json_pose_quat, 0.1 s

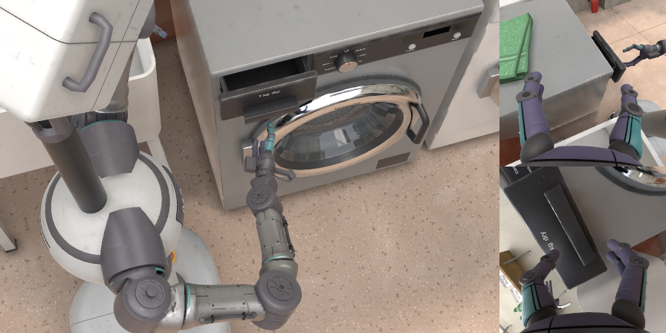R 331 148 757, 27 94 -23, -39 -11 -92, 53, tips 0 -32 96, 8 32 97, -8 32 97. L 193 369 962, 80 -25 -54, -40 -90 -18, 83, tips 0 50 96, 8 -49 97, -8 -49 97. Camera 111 -553 2340, 10 37 -92, 96 -27 -1
{"right": {"position": [0.331, 0.148, 0.757], "rotation": [0.622, -0.745, 0.242, 0.019], "gripper": 0.053, "thumb": [0.000, -0.032, 0.096], "index": [0.008, 0.032, 0.097], "middle": [-0.008, 0.032, 0.097]}, "left": {"position": [0.193, 0.369, 0.962], "rotation": [0.020, 0.848, -0.225, 0.480], "gripper": 0.083, "thumb": [0.000, 0.050, 0.096], "index": [0.008, -0.049, 0.097], "middle": [-0.008, -0.049, 0.097]}}

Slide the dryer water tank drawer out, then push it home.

{"right": {"position": [0.333, 0.172, 0.755], "rotation": [0.621, -0.745, 0.243, 0.019], "gripper": 0.046, "thumb": [0.000, -0.028, 0.096], "index": [0.008, 0.029, 0.097], "middle": [-0.008, 0.029, 0.097]}}
